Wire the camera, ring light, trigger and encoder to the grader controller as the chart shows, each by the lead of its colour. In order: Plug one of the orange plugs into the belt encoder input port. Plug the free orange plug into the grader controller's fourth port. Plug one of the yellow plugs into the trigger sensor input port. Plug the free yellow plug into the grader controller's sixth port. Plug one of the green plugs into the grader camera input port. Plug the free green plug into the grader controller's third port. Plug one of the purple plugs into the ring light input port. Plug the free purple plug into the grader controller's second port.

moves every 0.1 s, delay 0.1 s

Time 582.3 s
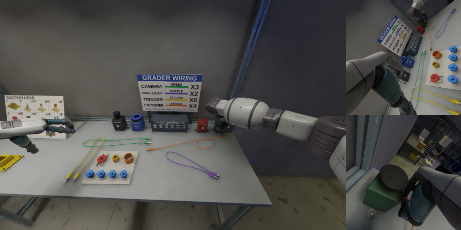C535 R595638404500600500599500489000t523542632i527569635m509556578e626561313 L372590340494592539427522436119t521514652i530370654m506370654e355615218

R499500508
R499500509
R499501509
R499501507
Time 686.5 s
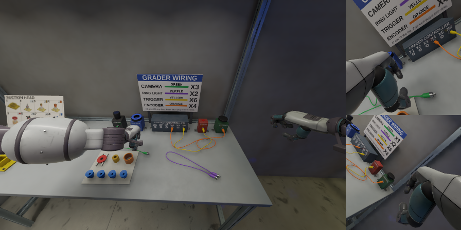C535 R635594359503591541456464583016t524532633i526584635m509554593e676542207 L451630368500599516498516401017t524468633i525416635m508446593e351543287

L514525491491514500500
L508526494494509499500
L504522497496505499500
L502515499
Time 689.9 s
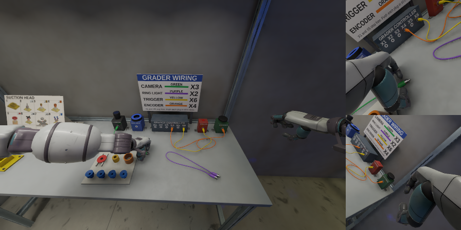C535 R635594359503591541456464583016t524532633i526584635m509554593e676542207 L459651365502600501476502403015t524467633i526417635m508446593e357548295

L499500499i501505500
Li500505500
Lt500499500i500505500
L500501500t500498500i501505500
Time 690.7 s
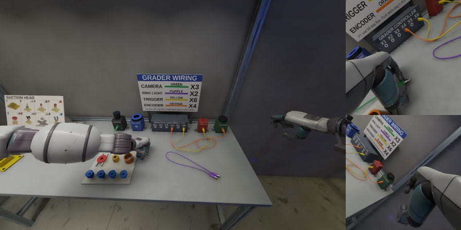C535 R635594359503591541456464583016t524532633i526584635m509554593e676542207 L459651365502600501476502403002t524460634i528429635m508446593e356548295

Lt501494497i501505497m500500497
Lt501490495i502510495m500501496
Lt501489495i502510495m500500496
L501499500t502488495i502511495m500500496
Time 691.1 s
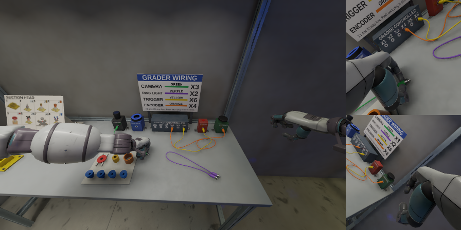C535 R635594359503591541456464583016t524532633i526584635m509554593e676542207 L459651365502600501476502403000t524458632i528430634m508446589e356548295

L501496500t502488495m500500496
L500491500m500500496
L500486500501498500500i501511494m500500496
L501480501502494499500
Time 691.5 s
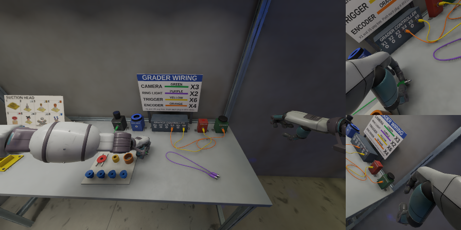C535 R635594359503591541456464583016t524532633i526584635m509554593e676542207 L459648365502600502477502403000t524458633i529431635m508446584e356547294

L502475502503490497500m500500496e498494498
L505474505504484496500
L507476508505479495500
L510480509505477495500m500498498
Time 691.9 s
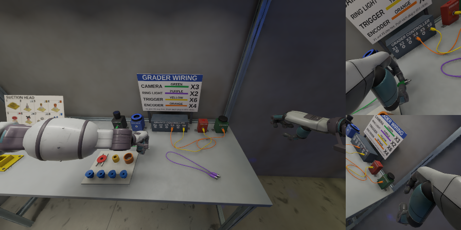C535 R635594359503591541456464583016t524532633i526584635m509554593e676542207 L460638367506600507495508400000t524458633i528431635m508446580e356546294

L512483511505476495500e518505521
L513486512504476495500e521504524
L513488513503476494500e524505525
L513490513502476494500e526507525
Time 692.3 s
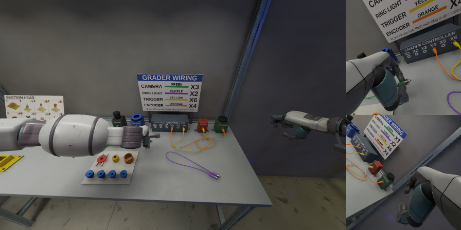C535 R635594359503591541456464583016t524532633i526584635m509554593e676542207 L465631372511598516530512406000t524458633i528431635m508444578e362548301

L513491513501475494500e528507526
L513492513499476494500e528507525
L514494513497476493500e528507523
L514495514496476492500e528507521
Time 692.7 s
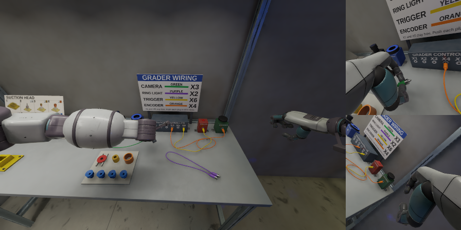C535 R635594359503591541456464583016t524532633i526584635m509554593e676542207 L470627378514597521562507422000t524458633i528431635m508444578e372551311

L514495514495477492500e526507519
L514499513492478492500e526508518
L514498514491479491500e525508516
L514499514490479491500e523508514
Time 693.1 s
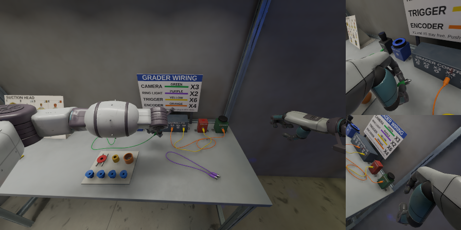C535 R635594359503591541456464583016t524532633i526584635m509554593e676542207 L476625384521596518585491448000t524458633i528431635m508444578e383554319

L514503513489480490500e522510512
L515504514488481490500
L515506515487482490500
L514509515486483490500
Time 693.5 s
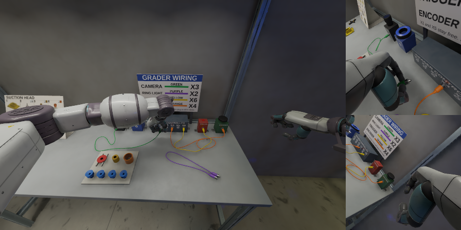C535 R635594359503591541456464583016t524532633i526584635m509554593e676542207 L483626389531595509593472477000t524458633i528431635m508444578e392558324

L513511515486484490500
L512515515488486491500
L510518515490489493500
L506521514495494496500e515509505
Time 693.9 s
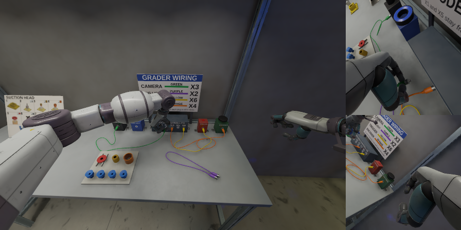C535 R635594359503591541456464583016t524532633i526584635m509554593e676542207 L489632395543590500590457505000t524458633i528431635m508444578e401565327

L503520513
L501516509
L500511505
L500505502
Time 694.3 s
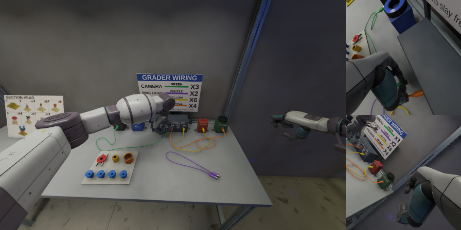C535 R635594359503591541456464583016t524532633i526584635m509554593e675542207 L490639400545589498589455510000t524458633i528431635m508444578e407568329

hold
hold
Lt504489496
L500500501
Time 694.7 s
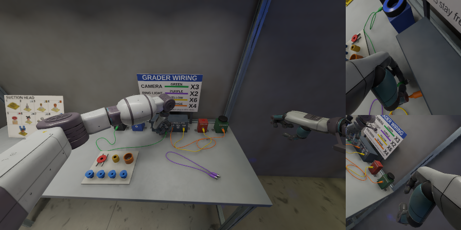C535 R635594359503591541456464583016t524532633i526584635m509554593e676542207 L490640400545589499589455509000t524458633i528431635m508444578e407569329

L500500503499500500500
L500500504499499500500
L500500505499499500500
L500500505499499500500
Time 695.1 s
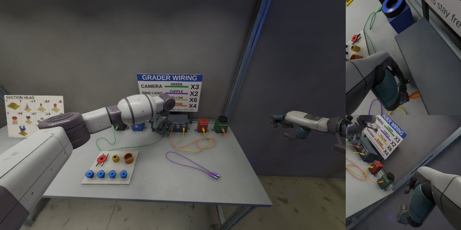C535 R635594359503591541456464583016t524532633i526584635m509554593e676542207 L490640401545589498589455510000t525458633i528431635m508444578e408569329

L500499505
L499499505499500500500
L500500505498500500500
L500500505499499500500
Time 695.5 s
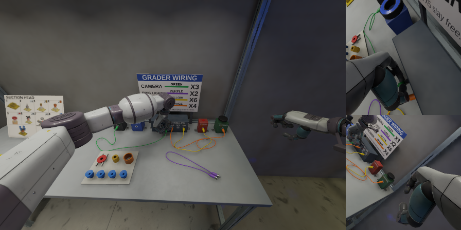C535 R635594359503591541456464583016t524532633i526584635m509554593e676542207 L490640404545589497589455512000t525458633i528431635m508444578e410569330

L501500505
L501499505
L501500504
L500500505
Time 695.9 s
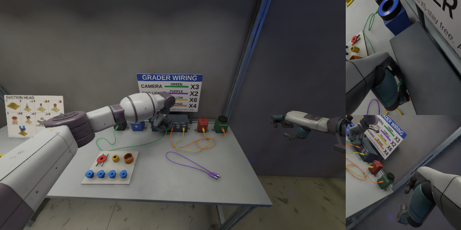C535 R635594359503591541456464583016t524532633i526584635m509554593e676542207 L490640406545589497589456513000t525458633i528431635m508444578e412569331

L500500505
L500500506
L500500507
L500500507
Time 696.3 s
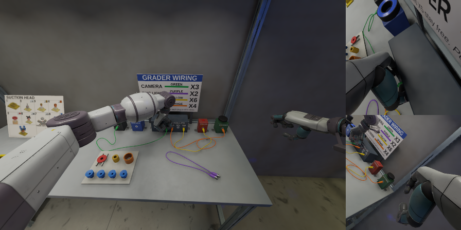C535 R635594359503591541456464583016t524532633i526584635m509554593e676542208 L490640407545589497589456513000t524458633i528430635m508444578e413569331

L500500508
L500501508
L500500507
L501500506
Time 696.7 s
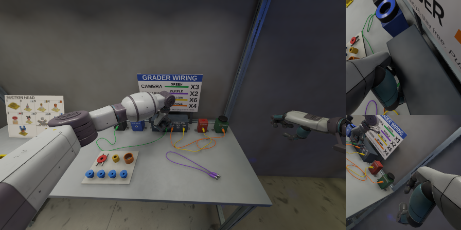C535 R635594359503591541456464583016t524532633i526584635m509554593e676542208 L490640409545589497589456513000t523457633i528430635m508444578e414569332

L501500506
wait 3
L501500503
L501500500
L501501498
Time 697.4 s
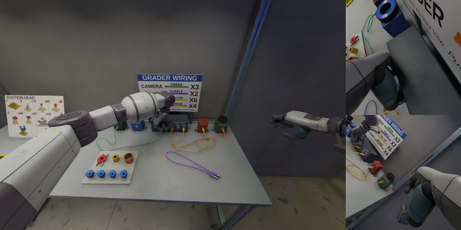C535 R635594359503591541456464583016t524532633i526584635m509554593e676542208 L490640409545589497589455513000t523457633i528430635m508444578e414569332

L501501498
L501500498
hold
hold
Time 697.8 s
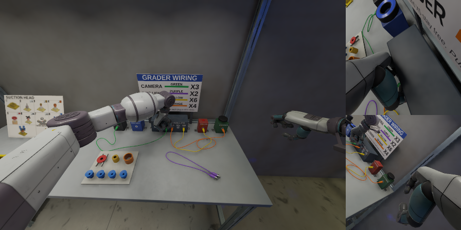C535 R635594359503591541456464583016t524532633i526584635m509554593e676542207 L490640408545589497589455513000t525457633i528430635m508444578e413569331

hold
Lt501494498i500506497
Lt500499500i500501500
Lt500501500i500499500
hold
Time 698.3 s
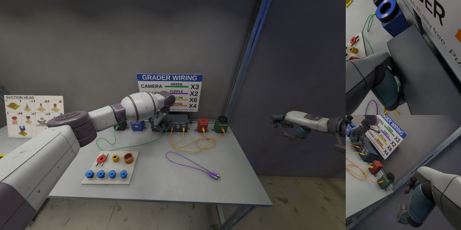C535 R635594359503591541456464583016t524532633i526584635m509554593e676542207 L490640408545589497589455513001t525458633i527430635m508444578e413569331

L500501499t500501499i500499499
hold
Lt500505500i500495500m500500501
Lt500509500i499489500m500501506
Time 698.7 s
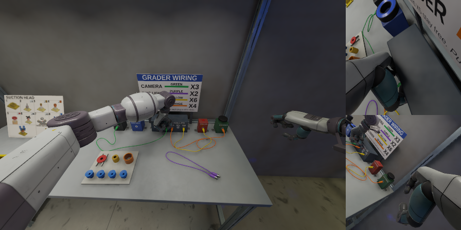C535 R635594359503591541456464583016t524532633i526584635m509554593e676542207 L490640408545589497589456513004t525460633i527428635m508444578e413569331

Lt499509501i498489500m500500507
Lt499503500i498494500m500500507
Li499499500m500500507
Lt500498500m500501506
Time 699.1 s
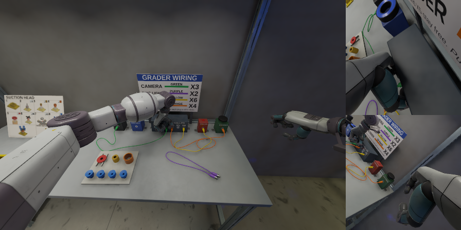C535 R635594359503591541456464583016t524532633i526584635m509554593e676542207 L490640408545589497589456513017t524468633i526417635m508445586e413569331

Lm500501505
hold
L500496499e500494501
L501490497
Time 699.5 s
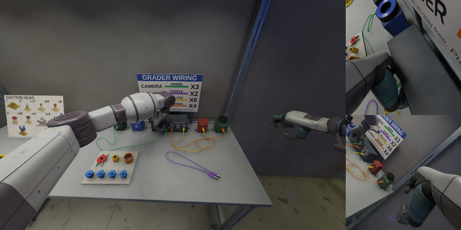C535 R635594359503591541456464583016t524532633i526584635m509554593e676542207 L490640408545589497589456513015t524467633i526417635m508446592e413569331

L503481492
L505475484
L508471478503504503500
L510474471510509507500
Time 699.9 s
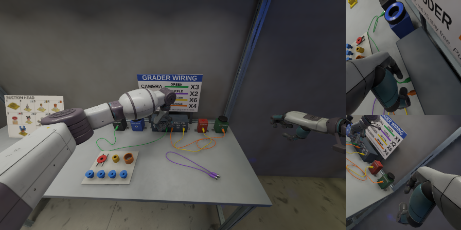C535 R635594359503591541456464583016t524532633i526584635m509554593e676542207 L492631403545589497589456512015t524466633i526417635m508446593e411566331

L512481468516514511500e487483499
L511485469518517512500e490482500
L511489472518519513500
L510493474517521513500
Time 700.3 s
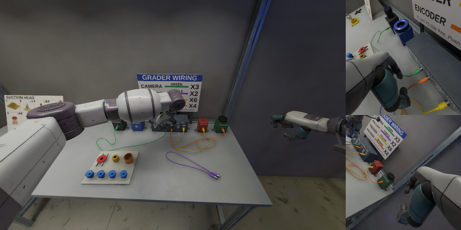C535 R635594359503591541456464583016t524532633i526584635m509554593e675542207 L496623391531594511594471483015t524466633i526417635m508446593e406559331

L510496474516522512500
L510497474514523512500e498487501
L509499474512524512500e498486500
L509501474510525511500e497487499
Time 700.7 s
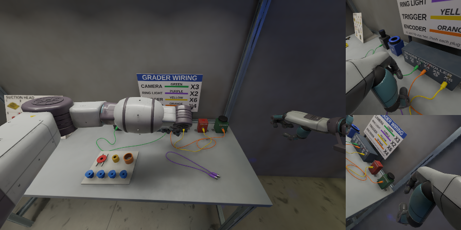C535 R635594359503591541456464583016t524532633i526584635m509554593e676542207 L500621380519595525586496449015t524466633i526417635m508446593e405553331

L509504474508526510500e494487499
L508507475505528509500e491489497
L508507476502528508500e488488496
L508507477500528508500e487486495
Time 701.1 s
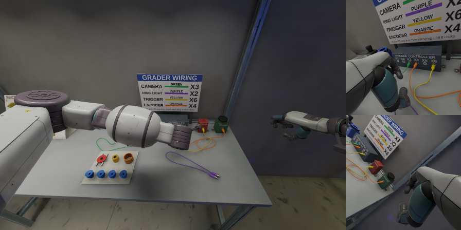C535 R635594359503591541456464583016t524532633i526584635m509554593e675542207 L504623369515595528558514420015t524466633i526417635m508446593e402548330

L508511477498529508500e486489494
L508511478496529508500e486488493
L508514478494528508500e488488494
L509515479493527508500e492488496
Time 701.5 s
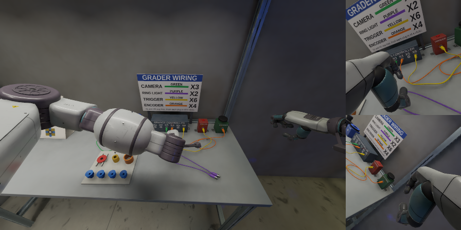C535 R635594359503591541456464583016t524532633i526584635m509554593e676542207 L507628359513597519518516403015t524466633i526417635m508446593e398543328

L508518480492525508500e496491498
L508520482492523508500e500493500
L507522486493518506500e503497501
L504524491495512504500e504503502
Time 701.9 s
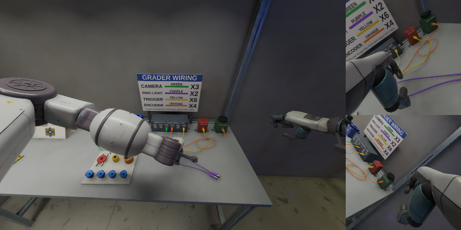C535 R635594359503591541456464583016t524532633i526584635m509554593e676542207 L511636350504600506481507402015t524466633i526417635m508446593e397539328

L502522496496507502500e503509501
L501517499e501510501
L500509501e501505500
hold
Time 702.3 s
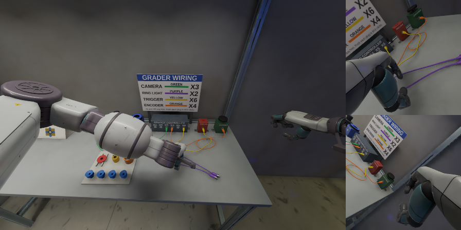C535 R635594359503591541456464583016t524532633i526584635m509554593e676542207 L511644348502600501472502404015t524466633i526417635m508446593e399541328

hold
hold
hold
L501501500
L502503499
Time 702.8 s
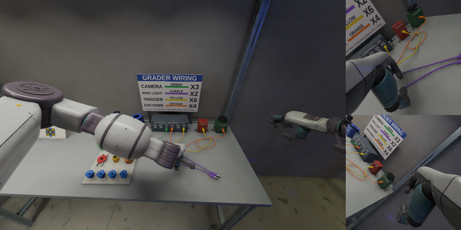C535 R635594359503591541456464583016t524532633i526584635m509554593e676542207 L511645348502600501473502404015t524466633i526417635m508446593e399542329

L502505498
L502505498
L502505498
L502505499
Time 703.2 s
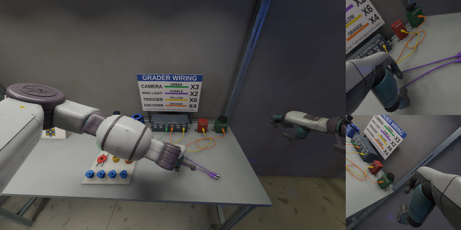C535 R635594359503591541456464583016t524532633i526584635m509554593e676542207 L512647348502600501473502404015t524466633i526417635m508446593e399544329

L501506499
L500506499
L500506499
L500505500
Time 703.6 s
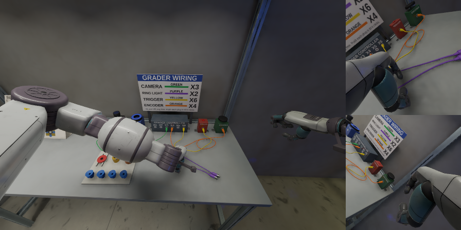C535 R635594359503591541456464583016t524532633i526584635m509554593e676542207 L512649347502600501473502404015t524466633i526417635m508446593e400546329

L500505500
L500506500e502502501
L500500500
Li500500501
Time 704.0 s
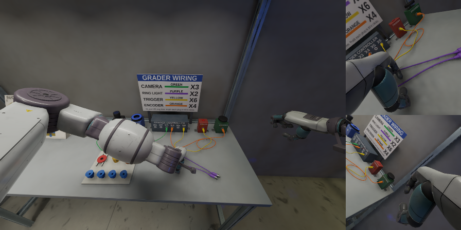C535 R635594359503591541456464583016t524532633i526584635m509554593e676542208 L513651347502600501472502404015t524466633i526418635m508446593e401547330

hold
hold
hold
hold
L500501500
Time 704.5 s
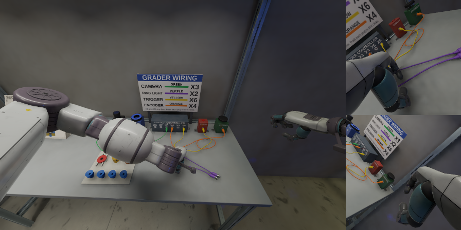C535 R635594359503591541456464583016t524532633i526584635m509554593e676542207 L512651347502600501473502404014t524466633i526418635m508446593e401546330

Lt500496500i500504500
Lt500495500i500505500
hold
L500501500i501505500
hold
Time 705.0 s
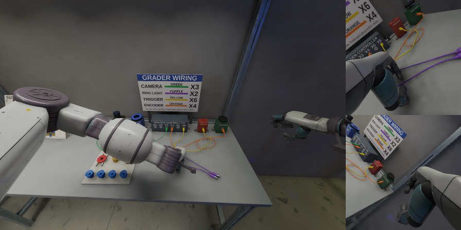C535 R635594359503591541456464583016t524532633i526584635m509554593e676542207 L512651347502600501473502404007t524462633i526422635m508446593e401546329

Lt500499500i501504500
Lt500498500i500504500
Lt500497500i500504501
Lt500496500i500504501
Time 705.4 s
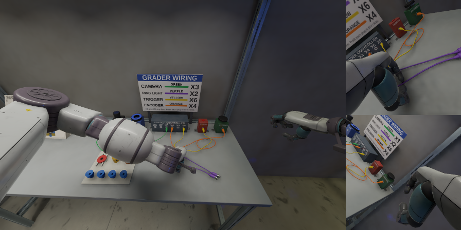C535 R635594359503591541456464583016t524532633i526584635m509554593e676542207 L512651347502600501473502404003t524460633i527428635m508446593e401546329

Lt500496500i500504500
Lt500496500i501505500
Lt500496500
Lt500496500i500504500
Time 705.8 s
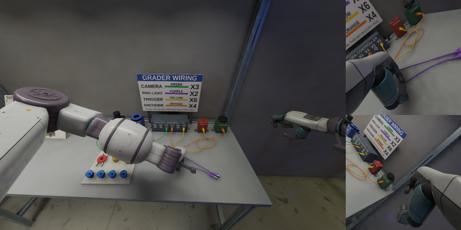C535 R635594359503591541456464583016t524532633i526584635m509554593e676542207 L512651347502600501473502404000t524455633i528434635m508446593e401546329

Lt500496500i500504500
Lt500496500
L499499500t500495499
L498497499t500497498
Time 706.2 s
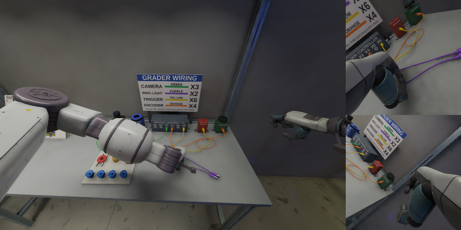C535 R635594359503591541456464583016t524532633i526584635m509554593e676542207 L512651347502600501473502404000t524453634i528436636m508446593e401546330

L492496497t501495497i501505497m500500497
L486495495t501492495i502508495m500501496
L480497493m500500496
L475498491m500500496
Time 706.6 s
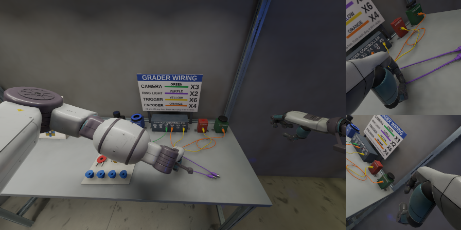C535 R635594359503591541456464583016t524532633i526584635m509554593e675542207 L508649346502600501473502404000t524453634i528436636m508446589e397545328

L473499490m500500496e474497485
L474500491m500500496e475496485
L476500492m500500496e478497486
L479501492m500500496e480499487
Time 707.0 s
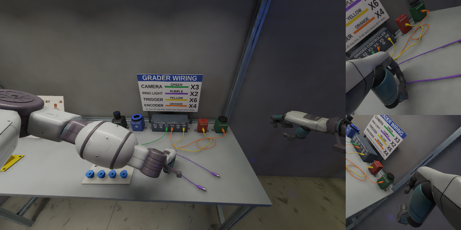C535 R635594359503591541456464583016t524532633i526584635m509554593e676542208 L497649342502600502472502404000t525453634i529436636m509446584e386545322

L483500495m500500496e484498489
L487499496m500499497
L491500497
L495500498m500499499
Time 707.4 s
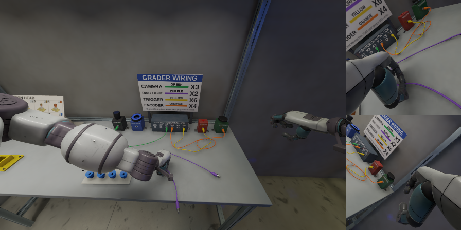C535 R635594359503591541456464583016t524532633i526584635m509554593e676542207 L491649339502600501473502404000t525453634i529436636m509445580e379544317

hold
hold
L500500500
hold
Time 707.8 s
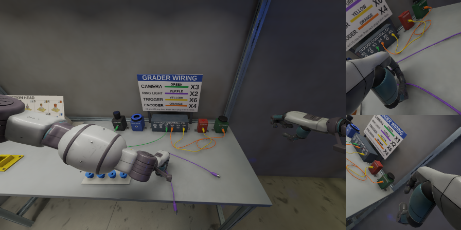C535 R635594359503591541456464583016t524532633i526584635m509554593e676542207 L490649339502600501473502404000t525453634i529436636m509445579e377544316

hold
Lt500497497i499501497m500500503
Lt500508500i498489499m500502508
Lt500514501i497481500m500501509
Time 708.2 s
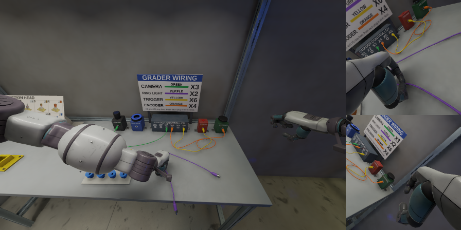C535 R635594359503591541456464583016t524532633i526584635m509554593e676542207 L490649339502600501473502404000t524453633i528435635m509445581e377544316

Lt500515502i498482501
Lm500499507
Lt500503499
Lm500500503
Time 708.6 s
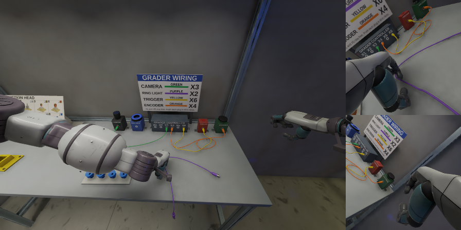C535 R635594359503591541456464583016t524532633i526584635m509554593e676542207 L490649339502600501473502404017t524468635i526416635m509446591e377544316

hold
hold
L500499500
L500494500
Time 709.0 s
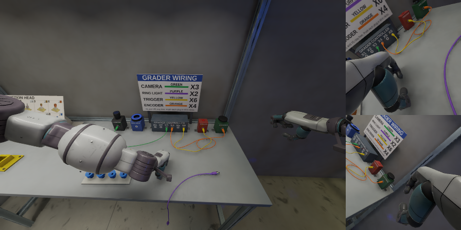C535 R635594359503591541456464583016t524532633i526584635m509554593e676542207 L490649339502600501473502404017t524468634i526415635m509446593e377544316

L502487500
L511480498503501499500e506490504
L523475495506501498500e514492511
L536471494510502496500e523500516
